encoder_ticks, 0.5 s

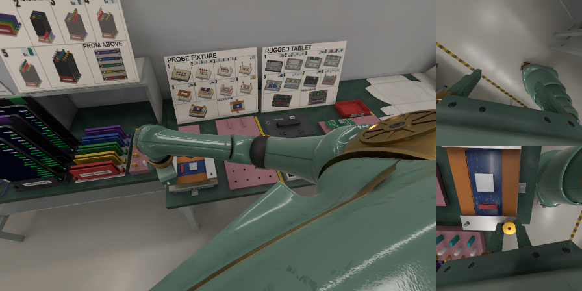R joints 41 16 -54 97 86 -131 -153, 422 -84 76, 1 0 -100, -97 24 -1, 24. L joints -3 112 -22 118 114 -62 40, 322 470 199, 0 0 -100, 0 -100 0, 110. Torso joints 371. Base. Head -38 53. Camera 113 -45 624, 47 -37 -80, -62 -79 0
2511,2236,1438,3147,3024,553,311,24,2011,3326,1796,3394,3343,1345,2501,110,371,0,0,2048,1615,2656

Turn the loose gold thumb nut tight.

2491,2219,1466,3143,3019,526,882,0,2010,3325,1796,3393,3343,1345,2501,110,371,0,0,2048,1616,2656
